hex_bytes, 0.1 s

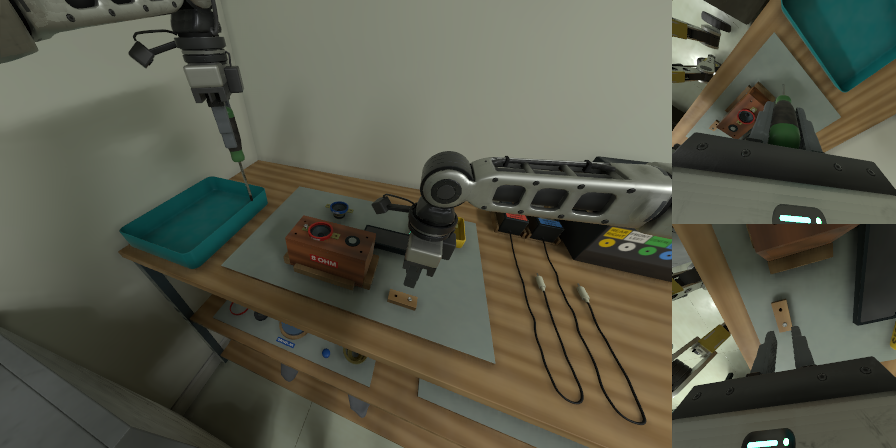R 147 357 270, -1 100 0, 37 0 93, 22. L -205 153 444, 1 100 1, -23 -1 97, 29. Base. Head 0 40. Camera 1297, 0 64 77, 100 0 0

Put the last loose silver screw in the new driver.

7C37F989A800800800CD3800800800800800800FFF800800800800800
